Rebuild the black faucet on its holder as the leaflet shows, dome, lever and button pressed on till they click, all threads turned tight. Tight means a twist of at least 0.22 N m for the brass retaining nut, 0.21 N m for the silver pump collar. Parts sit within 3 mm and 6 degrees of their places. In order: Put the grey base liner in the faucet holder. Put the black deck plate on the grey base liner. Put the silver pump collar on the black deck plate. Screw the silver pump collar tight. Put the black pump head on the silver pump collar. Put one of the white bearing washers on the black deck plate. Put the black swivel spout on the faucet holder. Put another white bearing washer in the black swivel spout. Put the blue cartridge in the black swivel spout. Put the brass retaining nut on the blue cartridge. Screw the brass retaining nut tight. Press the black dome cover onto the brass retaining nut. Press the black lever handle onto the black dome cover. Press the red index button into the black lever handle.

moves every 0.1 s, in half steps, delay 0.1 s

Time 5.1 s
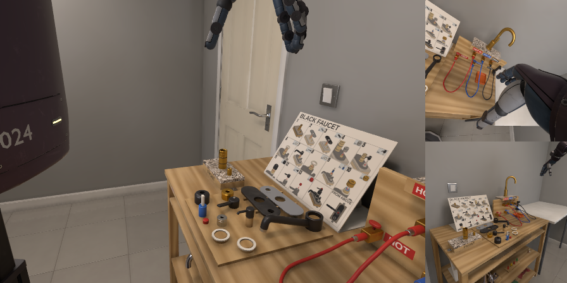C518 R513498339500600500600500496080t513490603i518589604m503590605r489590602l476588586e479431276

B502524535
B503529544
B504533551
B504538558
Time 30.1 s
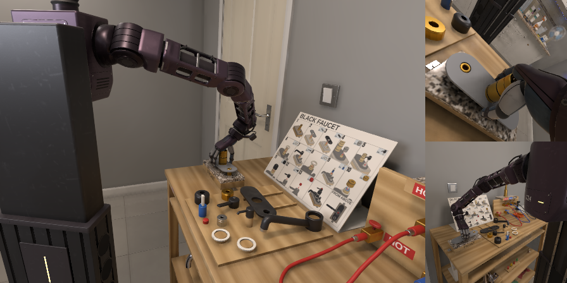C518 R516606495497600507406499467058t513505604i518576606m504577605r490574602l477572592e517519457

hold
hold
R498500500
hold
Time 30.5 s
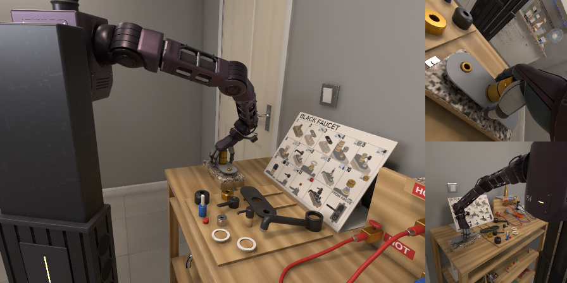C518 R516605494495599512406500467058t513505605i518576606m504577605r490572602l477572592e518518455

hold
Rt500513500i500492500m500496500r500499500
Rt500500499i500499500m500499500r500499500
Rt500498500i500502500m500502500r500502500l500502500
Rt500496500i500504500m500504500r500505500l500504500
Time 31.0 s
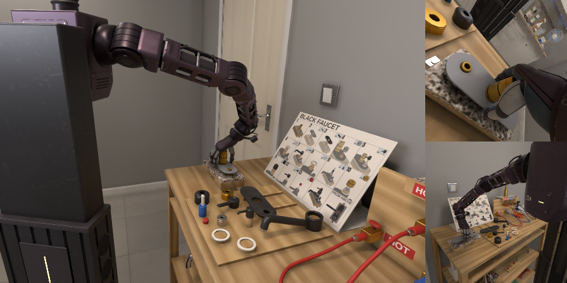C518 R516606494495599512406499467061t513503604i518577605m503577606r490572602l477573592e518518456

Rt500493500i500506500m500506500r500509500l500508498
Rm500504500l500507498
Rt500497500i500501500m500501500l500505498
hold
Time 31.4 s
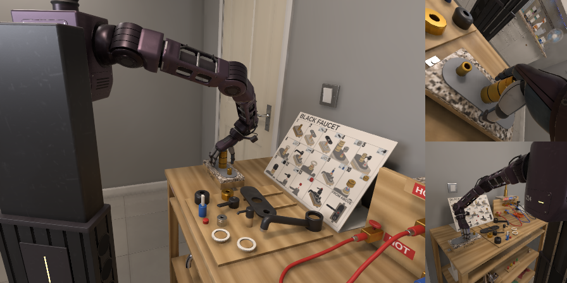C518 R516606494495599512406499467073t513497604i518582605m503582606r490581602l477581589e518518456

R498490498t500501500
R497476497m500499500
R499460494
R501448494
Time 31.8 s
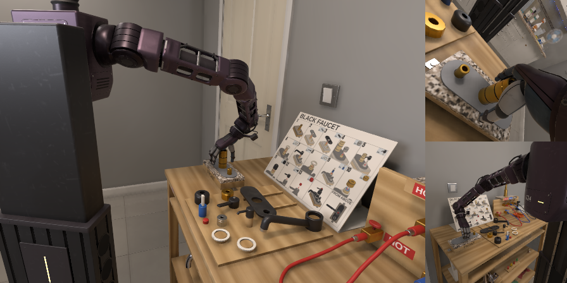C518 R516601494495599512406500467071t513498604i518581605m503581606r490581602l477582589e519515453

R499436494
R498428498
R498432500
R498448502
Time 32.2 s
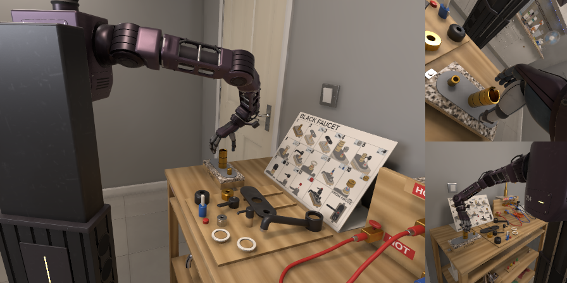C518 R516586493495599512406500467071t513498604i518581605m503581606r490581602l477582589e521508447

R497466503
hold
hold
hold
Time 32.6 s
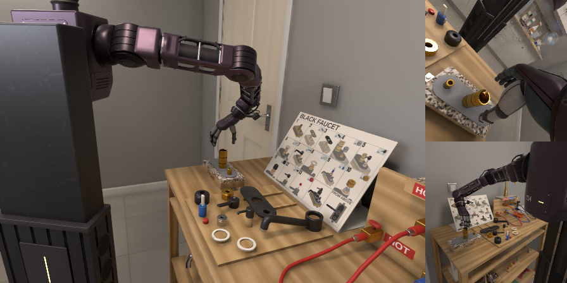C518 R516584494495599512406500467071t513498604i518581605m503581606r490581602l477582589e522507445

hold
hold
B499499494
B497498483
B495497470
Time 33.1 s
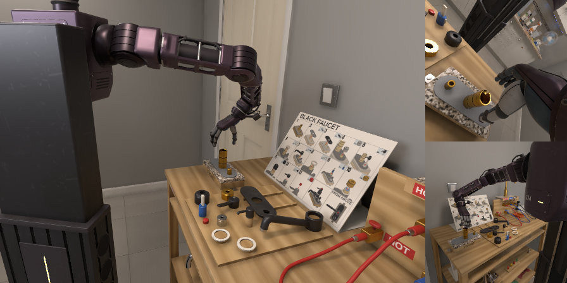C518 R518584491495599512405499469071t513498604i518581605m503581606r490581602l477582589e523507442

B493496459
B491495449
B489495441
B488494434
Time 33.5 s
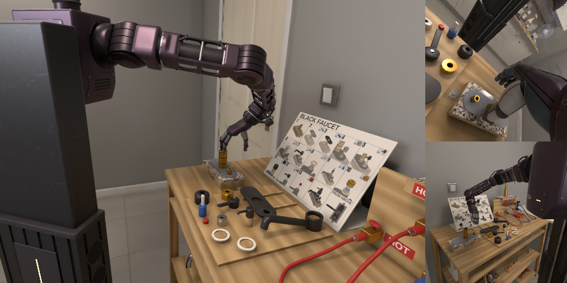C518 R528584469497599513401499483071t513498604i518581605m503581606r490581602l477582589e525507420

B488493428
R498498498 B487493425
B486493425
B486493424
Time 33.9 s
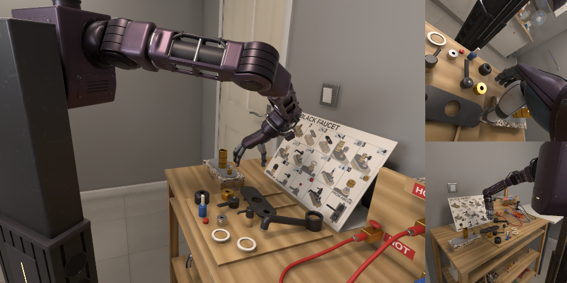C518 R537584433500599513400499506071t513498604i518581605m503581606r490581602l477582589e523507386

B488494428
B489494433
B490494441
B491495450
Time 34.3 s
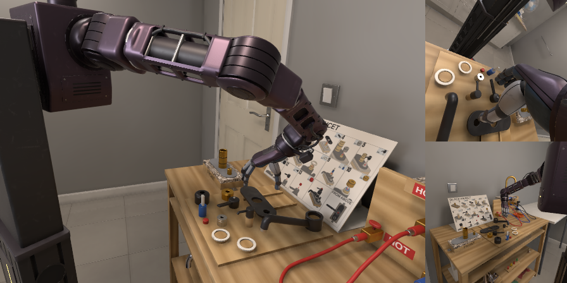C518 R537584400503599513404499527071t513498604i518581605m503581606r490581602l477582589e514507357

B493496460
B495497471
B497498482
hold
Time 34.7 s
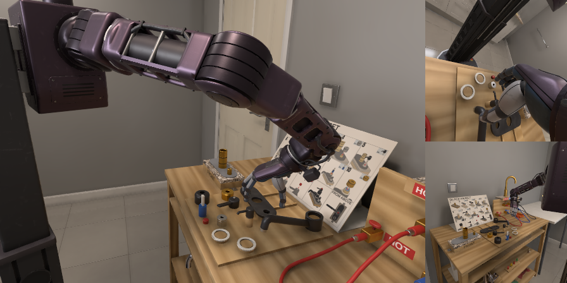C518 R535583384504599513407499536071t513498604i518581605m503581606r490581602l477582589e508507344

hold
R502504518500518502500r500501500 B500500500
R502510530500536502500
R504514540498552502500
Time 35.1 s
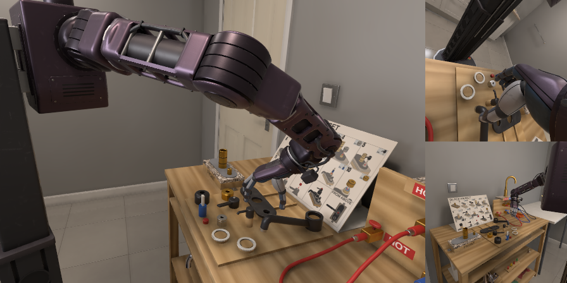C518 R535585388505599512414499551071t513498604i518581605m503581606r490582602l477582589e508507344

R506514548499560504500
R505516552501564504500
R505516552501566504500
R505516552501566504500
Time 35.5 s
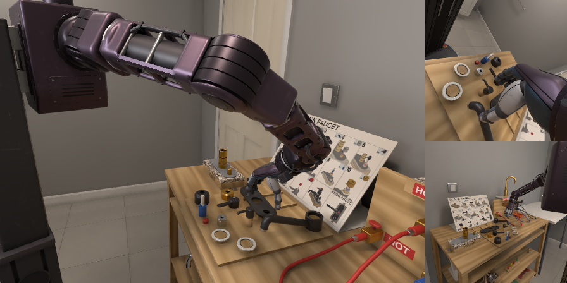C518 R537589398506599508445497583071t513498604i518581605m503581606r490582602l477582589e507508343

R507514552501564504500
R505516552501564504500
R505516552500566502500
R505516552498566502500
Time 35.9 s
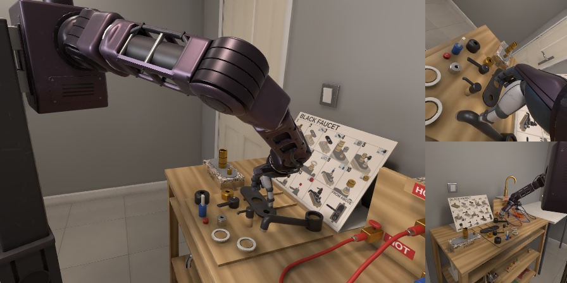C518 R539592407507600505482496598071t513498604i518581605m503581606r490582602l477582589e507509343

R507514550498562502500e515496521
R504510540500546502500e518490525
R502506528502530500500e514484519
R500504518502522500500e515488521
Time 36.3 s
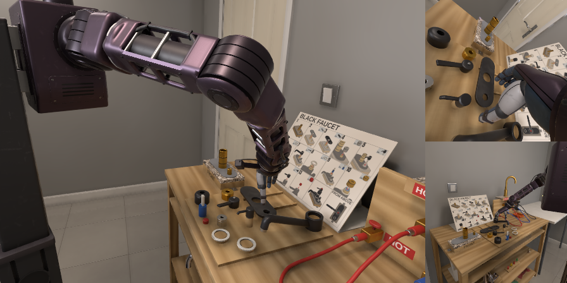C518 R540595415506600503516496599071t513498604i518581605m503581606r490582602l477582589e510508348

R499502515500520502500e512490518
R497502517500518502500e512496516
R496504517500518502500e504510509
R499506523500524502500
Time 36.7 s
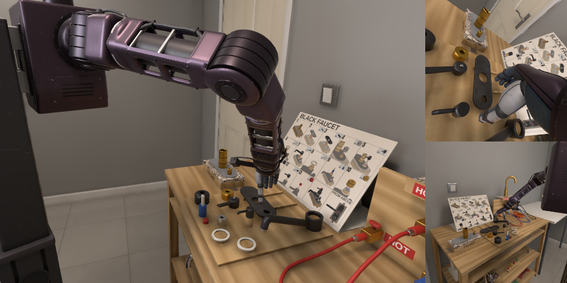C518 R540595418506600503529496596071t513498604i518581605m503581606r490582602l477582589e512507351

R502510528498536502500
R506512536498548502500
R507512543500556502500
R509514549500562502500
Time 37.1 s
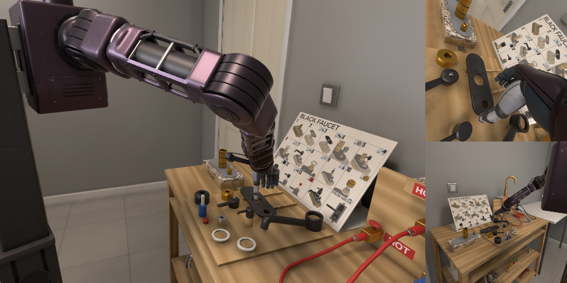C518 R541598425503600500557498582071t513498604i518581605m503581606r490582602l477582589e511517352

R509516551500566502500
R507516554500566502500
R506522548498560502500e506546566
R505532542498552502500e502542567
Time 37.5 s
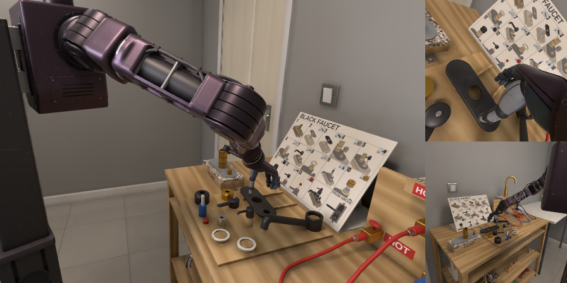C518 R543602435501600500587499549071t513498604i518581605m503581606r490582602l477582589e512527363

R504536530500536502500
R501536514500518500500
R499524504500506500500
hold
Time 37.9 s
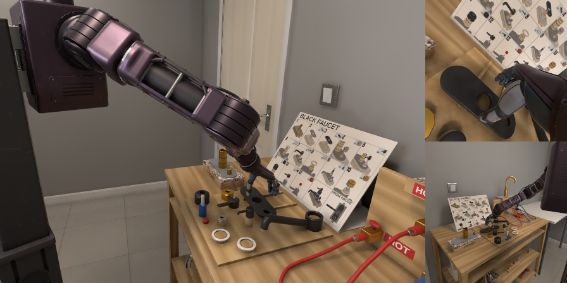C518 R544609439500600500594500533071t513498604i518581605m503581606r490582602l477582589e511533371

R496500501
hold
hold
R493506495500508500500
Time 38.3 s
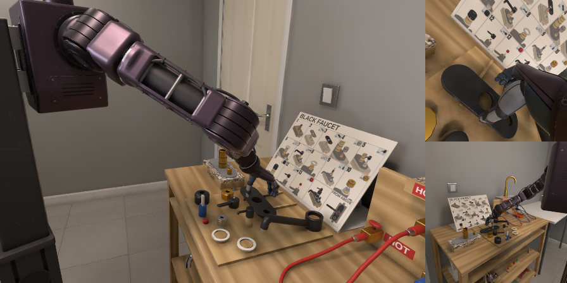C518 R544609439500600500594500533071t513498604i518581605m503581606r490582602l477582589e511534371

R488514490500514500500
R489522494500512500500
R493526497
R496518501
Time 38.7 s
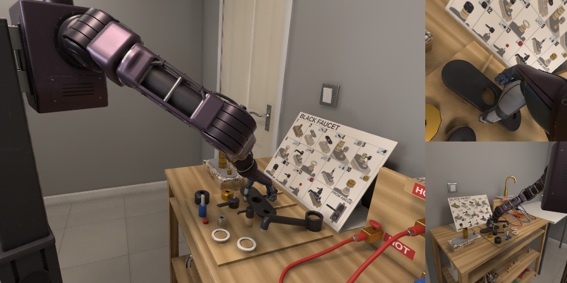C518 R542614437499600500596501526071t513498604i518581605m503581606r490582602l477582589e509536372

hold
hold
Rt500507500i500495500m500495500r500494500l500495502
Rt500511500i500489500m500489500r500488500l500490503
Rt500503500i500499500m500500499r500495500l500494502
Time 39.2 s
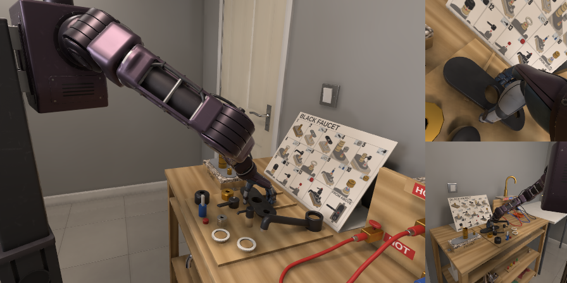C518 R542614437499600500596501526065t513501604i518579606m503579606r490579602l477579590e509537372

Rt500509500i500497500m500499499
Rt500521499i499493500m500498499r500499500
Rt501530497i499486500m500493500r500496500
Rt501527497m500493500
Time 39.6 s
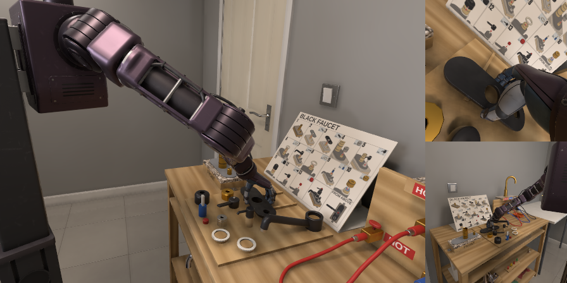C518 R542614437500600500596501526059t513505604i518577605m503577605r490577602l477575591e509537372

Rt501528496i500483500m500490500r500495500l500497500
Rm500490499
Ri500483499
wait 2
R498480500
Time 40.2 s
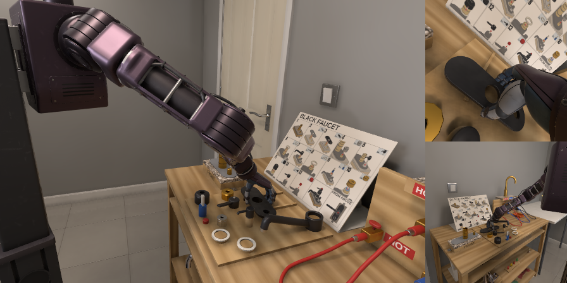C518 R542614437499600500596501526058t513505605i518576605m503576605r489576602l477572591e509537372

R498460500
R495442507
R491434514
R481428537498498500500e517474511
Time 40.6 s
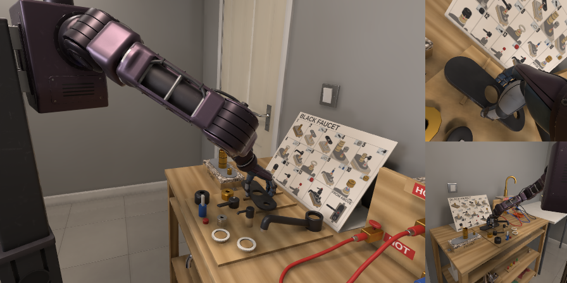C518 R541602439500600500596500526058t513505605i518576605m503576605r489576602l477572591e511533370

R470428560498496500500e517480531
R460432580500494500500e515490552
R454442590500494500500e510500565
R448456599500494500500e508498584
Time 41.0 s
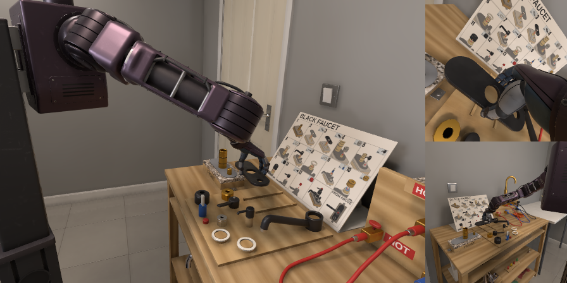C518 R534589456500600499595500530058t513505605i518576605m503576605r489576602l477572591e514531380

R447468604500496500500e507486599
R445474606500494500500e507468609
R447476605500494500500e502456612
R449476603500494500500e493452612
